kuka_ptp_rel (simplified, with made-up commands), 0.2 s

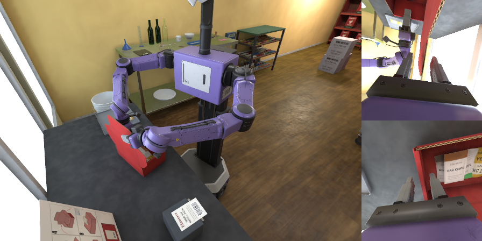R joints 89 37 75 89 -65 -88 80, 538 -164 65, 0 0 -100, 4 100 0, 40. L joints 82 32 99 65 -18 -73 -55, 623 26 259, -2 -90 -43, 100 -3 2, 44. Torso joints 765. Base. Camera 908 563 763, -60 -52 -61, -65 76 -2

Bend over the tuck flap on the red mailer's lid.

R: PTP_REL {A1 -0.11, A2 -0.11, A3 -0.02, A4 -0.34, A5 0.14, A6 0.06, A7 -0.28}
R: GRIP(5.8)
L: PTP_REL {A1 0.07, A2 -0.42, A3 -0.10, A4 -0.65, A5 0.18, A6 -0.35, A7 0.11}
L: GRIP(5.0)
